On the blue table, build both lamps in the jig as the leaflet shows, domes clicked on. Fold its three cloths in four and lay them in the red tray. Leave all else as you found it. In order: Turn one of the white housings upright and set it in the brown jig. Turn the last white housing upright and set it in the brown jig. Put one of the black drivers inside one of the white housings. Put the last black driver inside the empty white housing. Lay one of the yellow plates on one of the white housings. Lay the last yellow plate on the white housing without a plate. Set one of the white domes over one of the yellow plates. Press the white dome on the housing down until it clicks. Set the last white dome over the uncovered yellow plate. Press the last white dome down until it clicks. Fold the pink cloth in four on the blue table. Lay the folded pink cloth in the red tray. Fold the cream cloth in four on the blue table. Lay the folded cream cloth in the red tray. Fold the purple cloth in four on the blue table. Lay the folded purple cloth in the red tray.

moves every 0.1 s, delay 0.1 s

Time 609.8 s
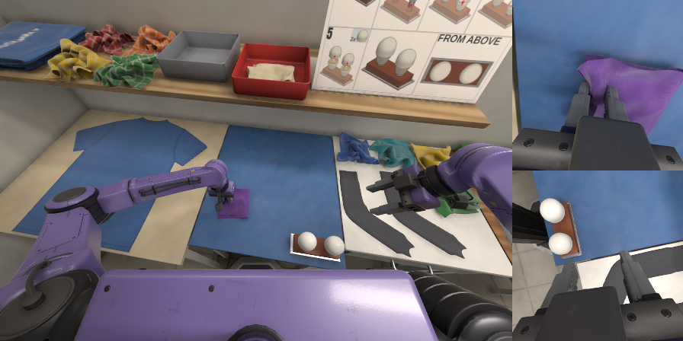C558 R583614299459591508519500598060e630583216 L469672323505600499600495492023e393600286 E500557

hold
hold
hold
L501503500500500501495
L502503499
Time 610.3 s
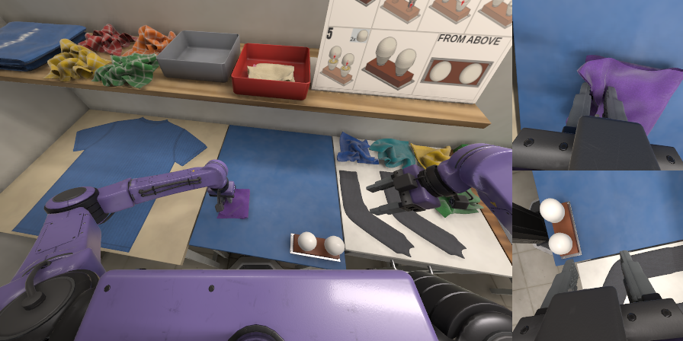C558 R583614299459591508519500598060e630583216 L469672323505600500600495492017e393600286 E500557

L503503500500500501494
L503503499
L503504499499500500496
L504504499
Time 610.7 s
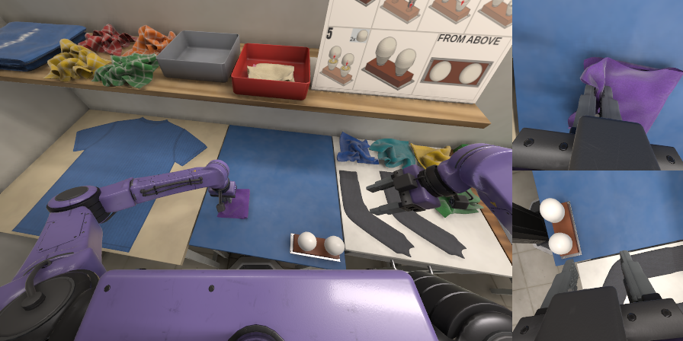C558 R583614299459591508519500598060e630583216 L470672323505600500600495492006e394600287 E500557

L504504499499500500497
L504504499
hold
hold
